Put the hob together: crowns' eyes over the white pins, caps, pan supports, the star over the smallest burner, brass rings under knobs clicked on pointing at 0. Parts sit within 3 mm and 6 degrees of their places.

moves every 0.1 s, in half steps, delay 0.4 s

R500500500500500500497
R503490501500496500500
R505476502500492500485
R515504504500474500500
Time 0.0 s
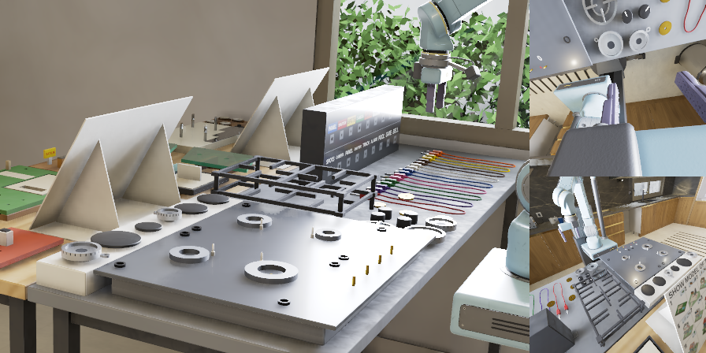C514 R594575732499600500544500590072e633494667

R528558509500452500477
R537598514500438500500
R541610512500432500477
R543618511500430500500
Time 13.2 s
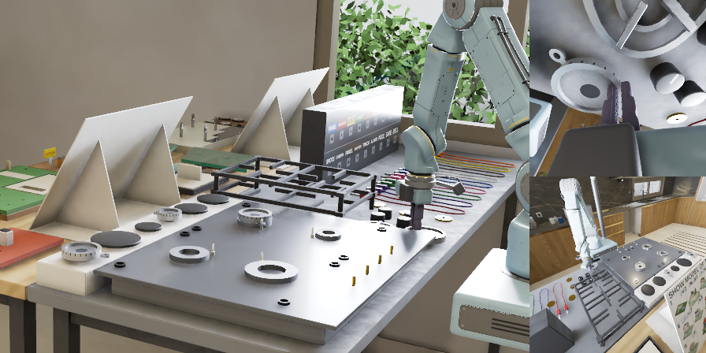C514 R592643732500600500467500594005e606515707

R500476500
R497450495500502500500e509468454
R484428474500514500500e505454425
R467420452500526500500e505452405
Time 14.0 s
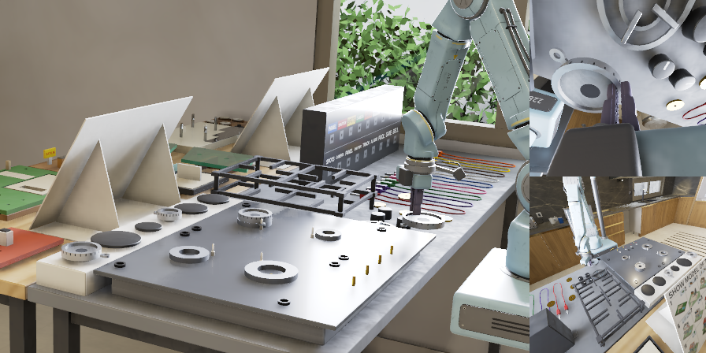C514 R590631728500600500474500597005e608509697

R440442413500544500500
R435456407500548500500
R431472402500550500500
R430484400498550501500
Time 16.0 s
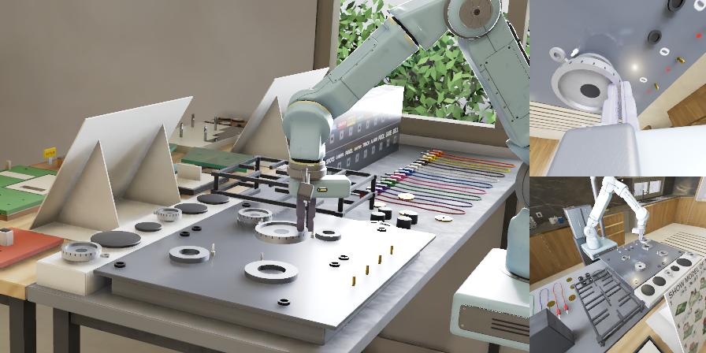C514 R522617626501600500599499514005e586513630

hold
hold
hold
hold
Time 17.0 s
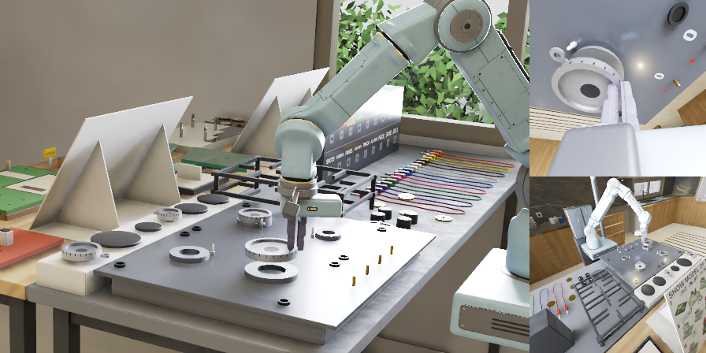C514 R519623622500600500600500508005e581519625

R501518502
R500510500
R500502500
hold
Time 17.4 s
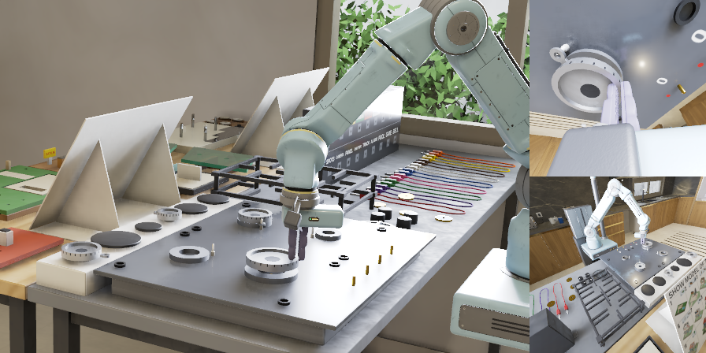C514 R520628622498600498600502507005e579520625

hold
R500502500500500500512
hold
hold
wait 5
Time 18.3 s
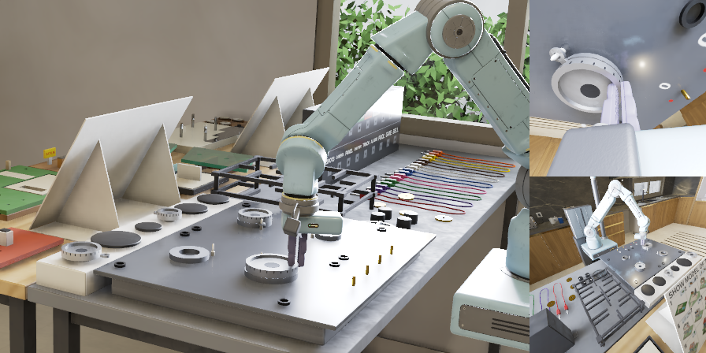C514 R520630622498600498600502507005e578521625

R498500501
R496496500
R492482502500498500500
R489462505500496500500
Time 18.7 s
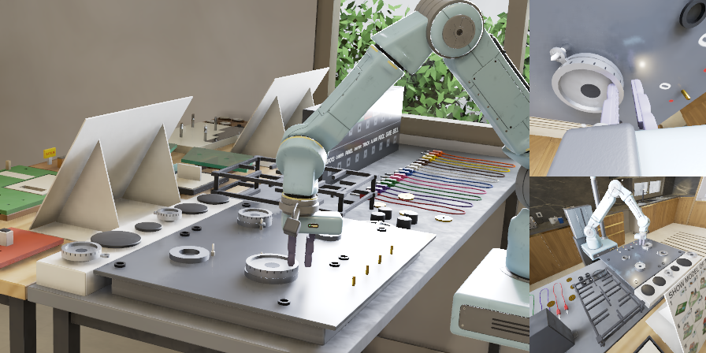C514 R520630622498600498600502507018e578521625

R477454526503484501500
R451460556506468499500
R430472578506454499500
R420480590507446501500
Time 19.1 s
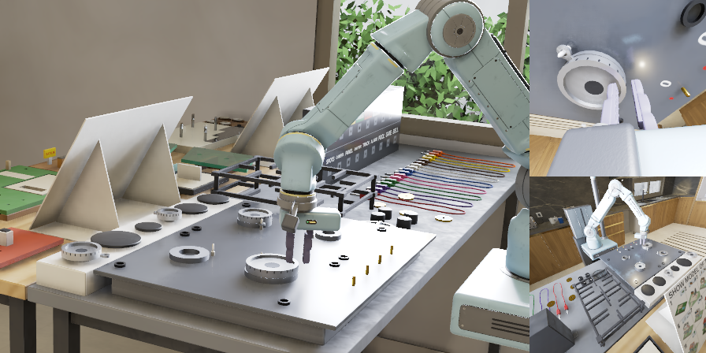C514 R519627622498600499600502508018e578521625

R418482595508444503500
R417486593508446503500
R414488595509444505500
R417494593507444506500
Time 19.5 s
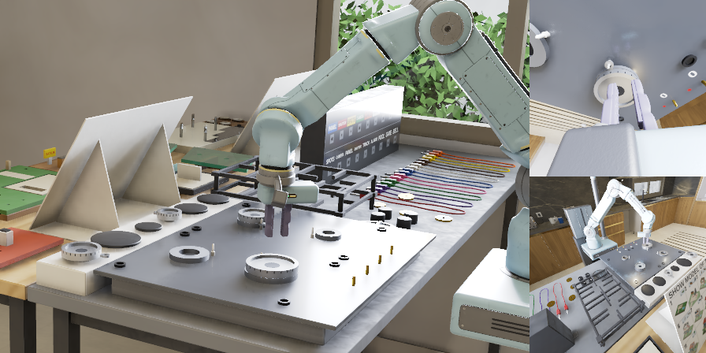C514 R507619635498600502594501534018e576521632

R416498594507444506500
R415504592506444508500
R416506590504446509500
R419508586503448507500
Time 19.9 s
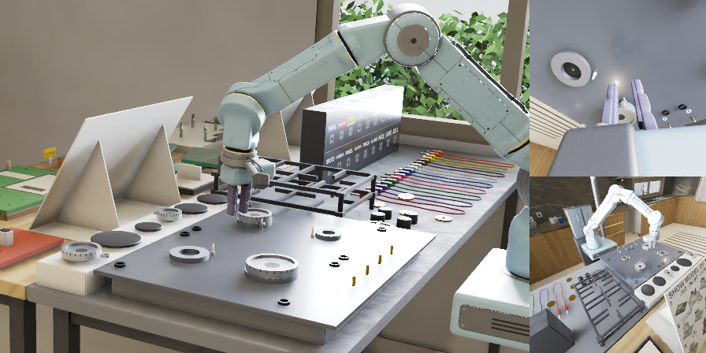C514 R488616656493600506571501570018e566528645

R428510577503454507500
R442512560503466505500
R453510546500476504500
R460514538500482504500
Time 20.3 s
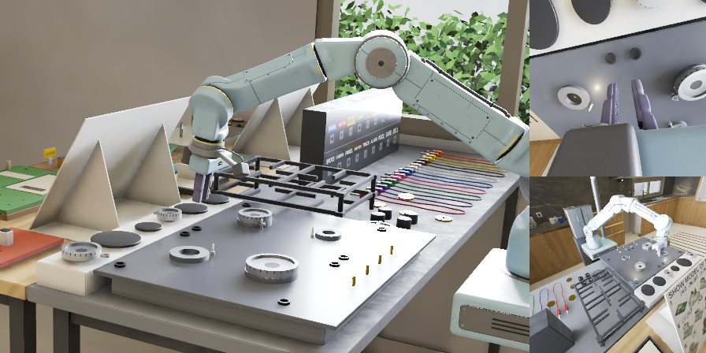C514 R470617676485599506537500593018e556541661

R473522528502488504500
R484526514501492502500
R493516503
R498504501
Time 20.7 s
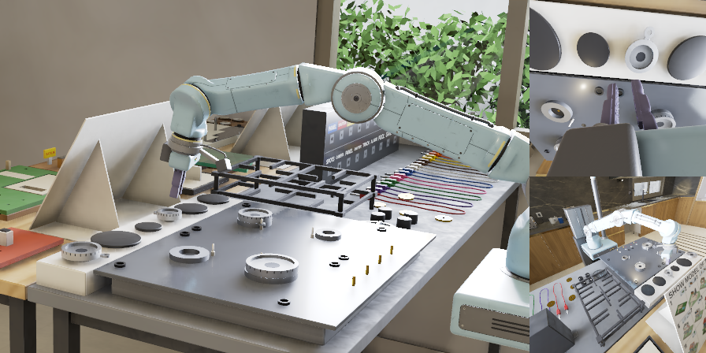C514 R458619689481598503514500599018e548560672

hold
hold
hold
hold
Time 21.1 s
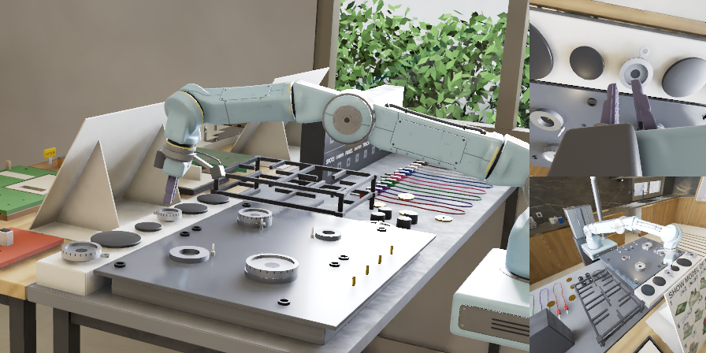C514 R455623692480598502509500600018e545571675

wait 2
R500518500
R498536501
R498538501
R500530500
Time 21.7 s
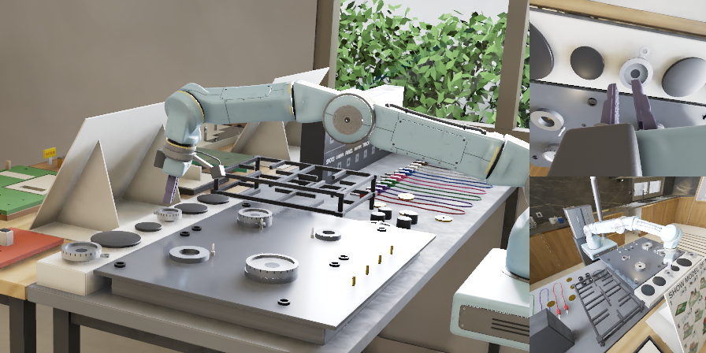C514 R455623692480598502509500600018e545571674

R500514500
R500504500
hold
R500500500500500500482
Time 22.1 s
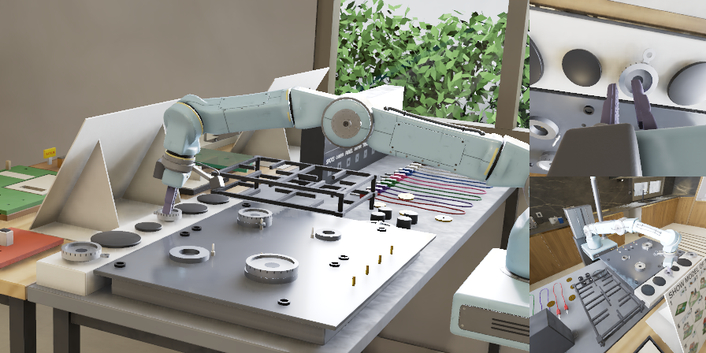C514 R455629692480598502509500600018e545573675

hold
hold
hold
hold
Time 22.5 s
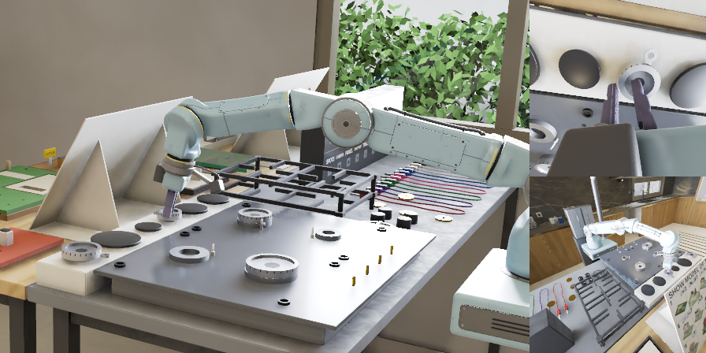C514 R455630692480598502509500600018e545573675

hold
hold
hold
R502478499
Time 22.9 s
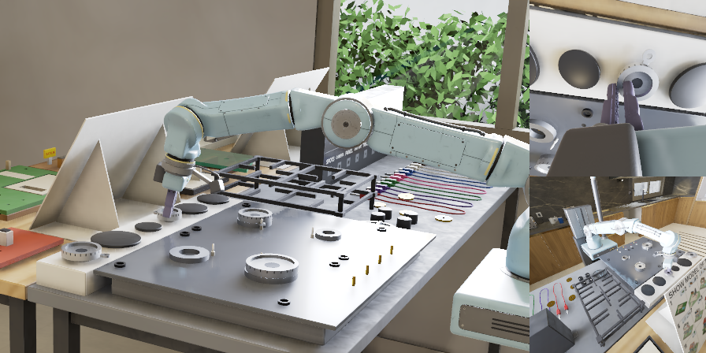C514 R455630692480598502509500600007e545573675

R508456498500498500500
R523454498500492500500
R540472495500488500500
R546480494500486500500
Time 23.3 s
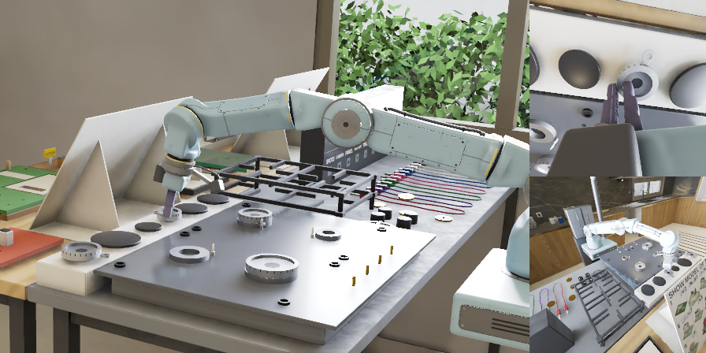C514 R455630692480598502509500600007e545573675

R548480493500484500500
R559482490500480500500
R577484486500476500500
R588484486499474498500
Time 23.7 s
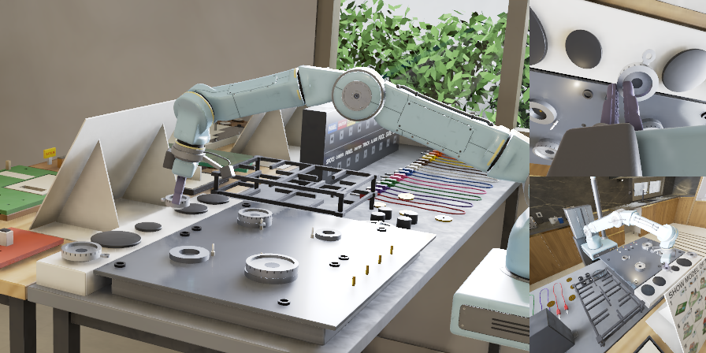C514 R461622691479598501502500600007e549559675

R601484484499468498500
R614486480499464498500
R622488479499462498500
R622494479499460498500
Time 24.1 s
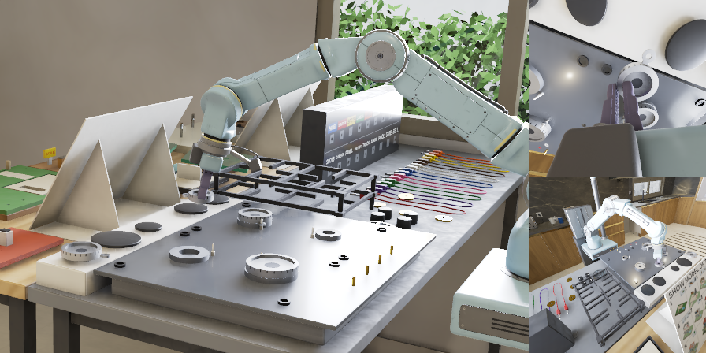C514 R475618689479598498486499599007e559541677

R621500480499460498500
R623502481497462499500
R623506481497462499500
R621510481499462498500
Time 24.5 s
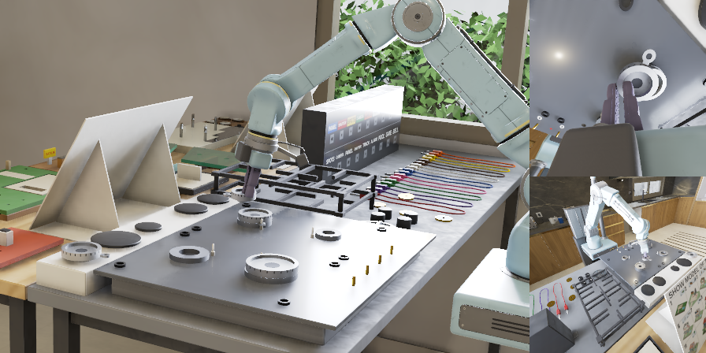C514 R500616685480598492460499592007e575523681

R609512483499470498500
R590516485499478498500
R559522490499486498500
R529526496500492500500
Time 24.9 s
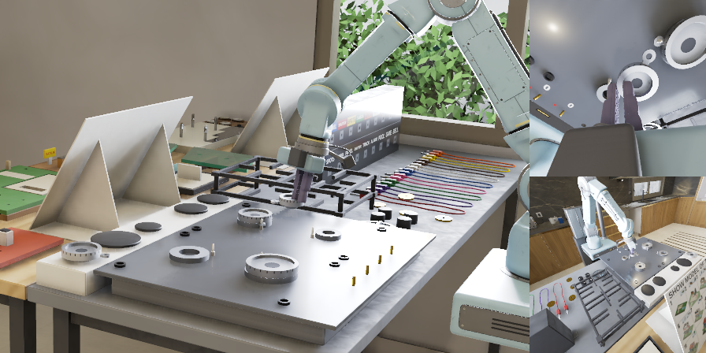C514 R527616681484598487435500576007e592512684

R510518498
hold
R500500500
hold
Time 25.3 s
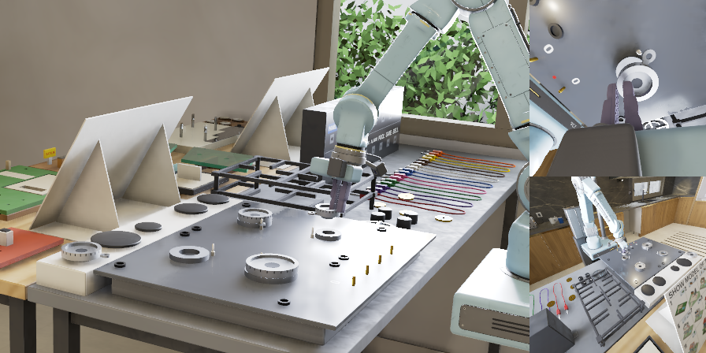C514 R543620678486598484425500566007e602507686

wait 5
R497510499499510498500
R497522497497518495500
R497526497498512496500
R499522498
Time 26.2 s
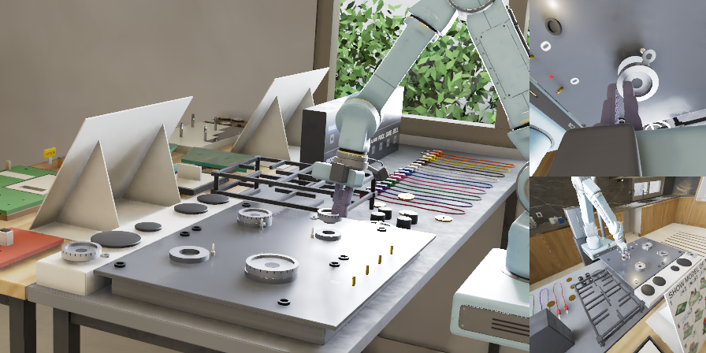C514 R544622678486598484424500565007e601508687

R502520499500502500500
R500522500
R500516500
R500508500
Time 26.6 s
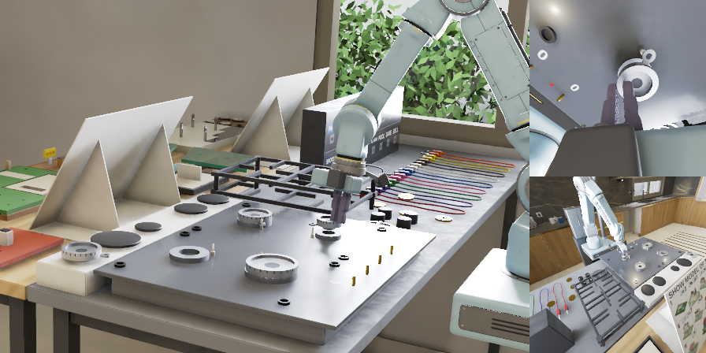C514 R543626677487598484430502571007e597510687

hold
hold
R500492500
R500476500
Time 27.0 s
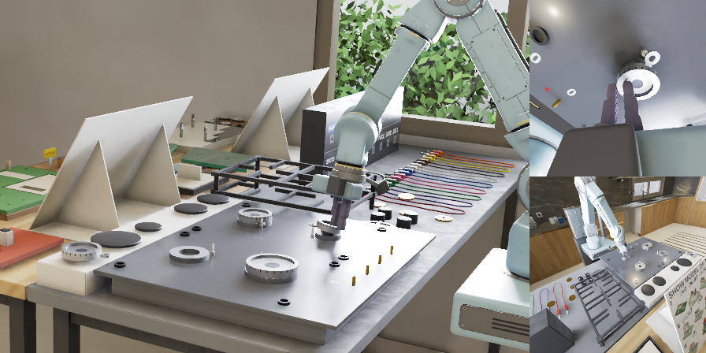C514 R543629677486598485431501572007e595511687

R499466498
R500466500
R500480500
hold
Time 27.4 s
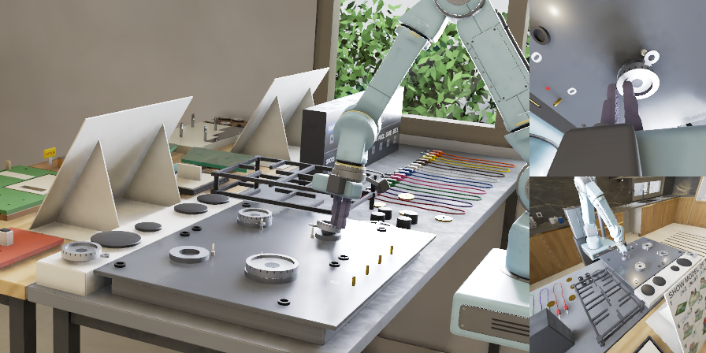C514 R544627677487598485431502572007e596511687

hold
hold
hold
hold
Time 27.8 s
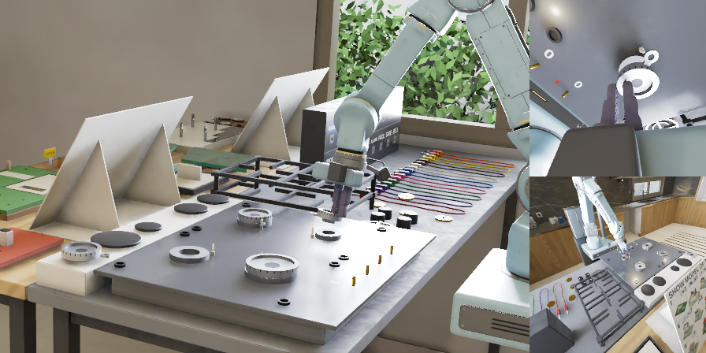C514 R544622677487598484431502572007e600508685

hold
R502504504501490493500
R504512505500482487500
R503518503501486488500
R503522501502492495500
R502522499
R500520500
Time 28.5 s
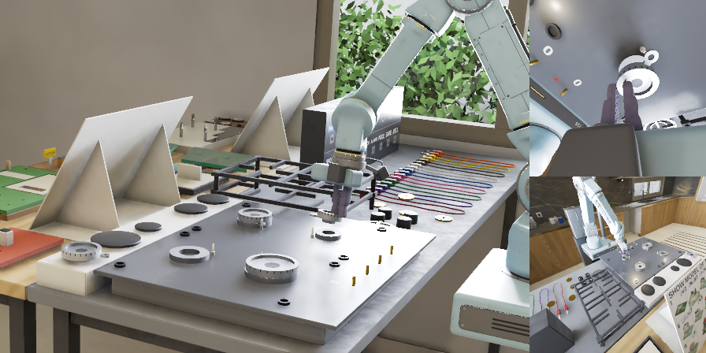C514 R544623678491598484427505568007e599508686

R500512500
hold
hold
hold
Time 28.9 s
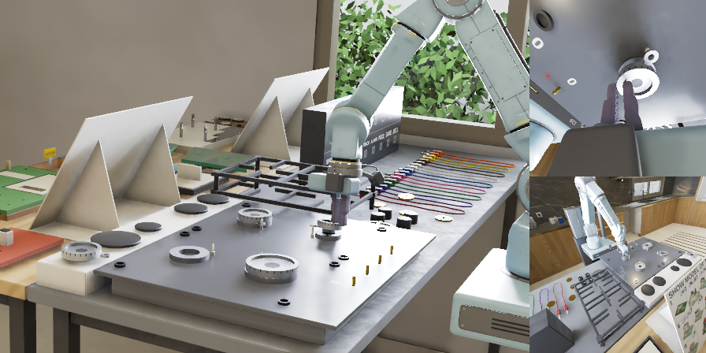C514 R544627678496599485424507564007e595511687

R501500497498500501511
hold
hold
hold
hold
